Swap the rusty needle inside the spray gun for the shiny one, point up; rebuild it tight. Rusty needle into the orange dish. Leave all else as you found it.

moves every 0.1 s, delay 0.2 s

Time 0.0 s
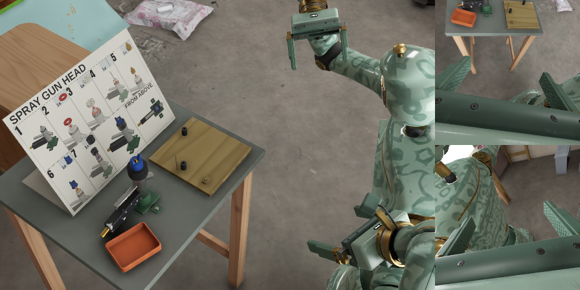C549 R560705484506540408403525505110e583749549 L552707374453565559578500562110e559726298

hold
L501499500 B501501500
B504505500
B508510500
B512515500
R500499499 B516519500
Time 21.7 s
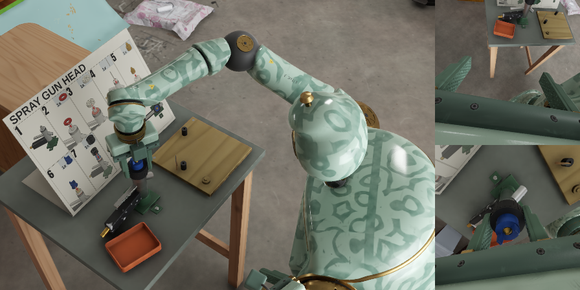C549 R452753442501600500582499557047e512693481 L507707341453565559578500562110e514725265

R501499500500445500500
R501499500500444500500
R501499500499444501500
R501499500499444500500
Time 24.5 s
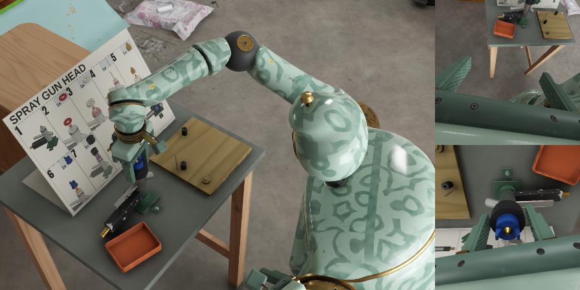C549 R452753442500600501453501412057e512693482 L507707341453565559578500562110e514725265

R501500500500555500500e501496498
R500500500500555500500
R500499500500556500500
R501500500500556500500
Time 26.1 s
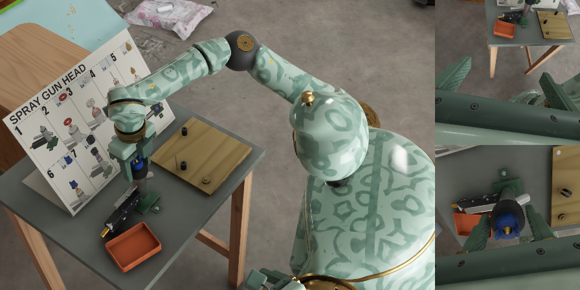C549 R452753442500600500564500577057e513693482 L507707341453565559578500562110e514725265

R501499500500555499500
R500499500500551499500
R500500500500532500500
R501500500500512500500
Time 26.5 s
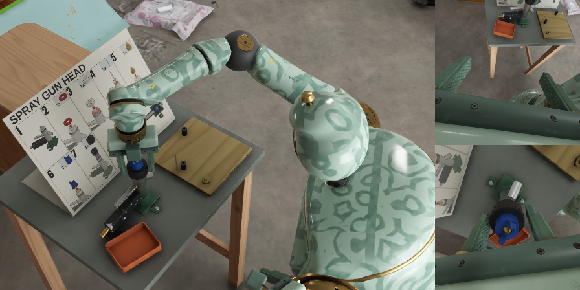C549 R452753442500600500600500504057e513693482 L507707341453565559578500562110e514725265

hold
R501499500500500500478
hold
hold
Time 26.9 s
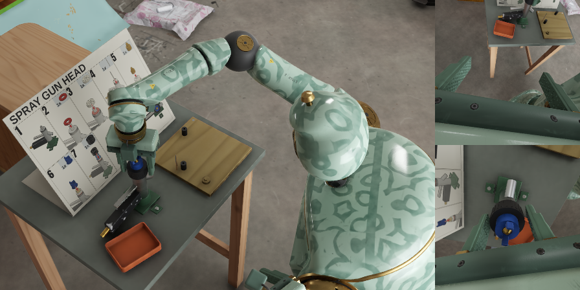C549 R452753442500600500599500485052e512693482 L507707341453565559578500562110e514725265

hold
R501499500500496500500
R501499500500476500500
R501499499500456500500
R501499499500447500500
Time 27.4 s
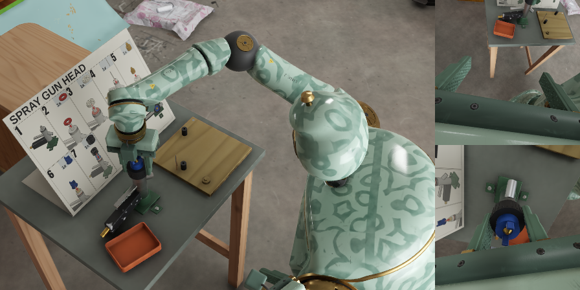C549 R452753442500600500599500487046e513693482 L507707341453565559578500562110e514725265

R501499499500444500500
R501499500500444501500
R501499500500444501500
R501499500500445501500
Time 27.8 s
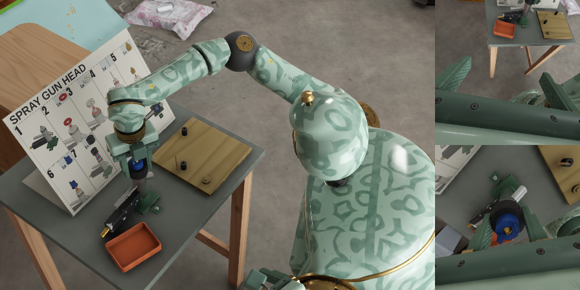C549 R452753442501600501582499557046e512693482 L507707341453565559578500562110e514725265

R501499500500445501500
R501499500500444500500
R501499500499444500500
R501499500499444500500
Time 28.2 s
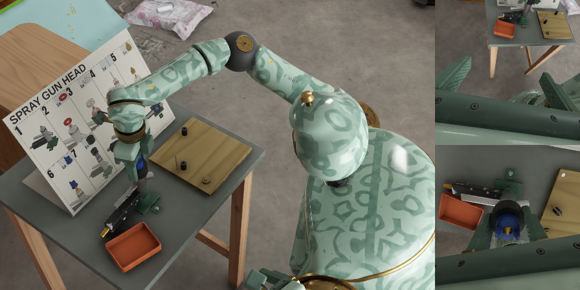C549 R452753442500600501513499599046e512693481 L507707341453565559578500562110e514725265

R501499500499444500500
R501499500499445500500
R501499500499445500500
R501499500499444500500
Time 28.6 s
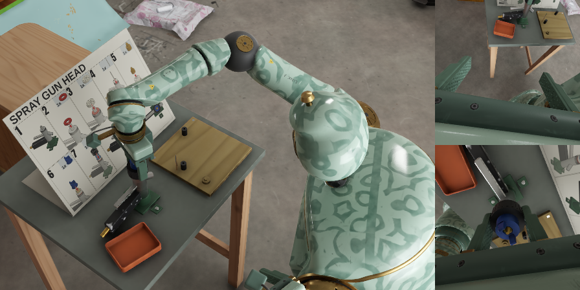C549 R452753442500600501434500576046e512693481 L507707341453565559578500562110e514725265

R501499500499444500500
R501499500499445500500
R501498500500445500500
R501498500500444500500
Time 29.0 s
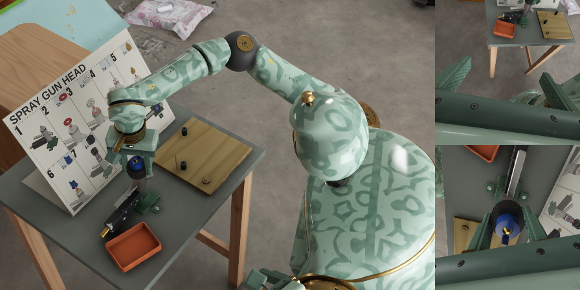C549 R452753441500600501400500502046e512693481 L507707341453565559578500562110e514725265

R501497500500444500500
R501497500500445500500
R501498500500448500500
R500499500500467500500
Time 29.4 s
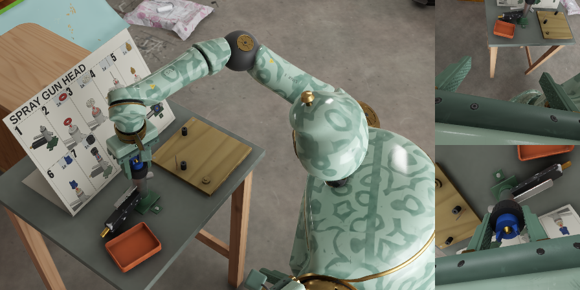C549 R452752441500600501431500427046e513692482 L507707341453565559578500562110e514725265

hold
R501500500500498500500
R501500500
hold
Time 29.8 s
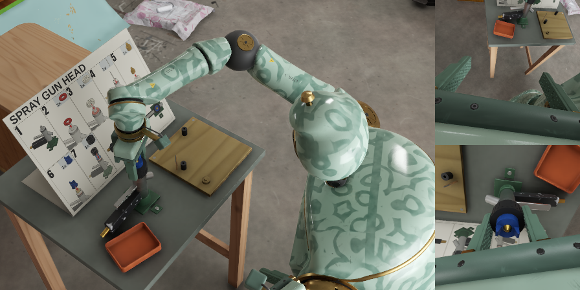C549 R452752441500600500474500403046e513692482 L507707341453565559578500562110e514725265

R500498500
R500491500
R501483500
R501474500
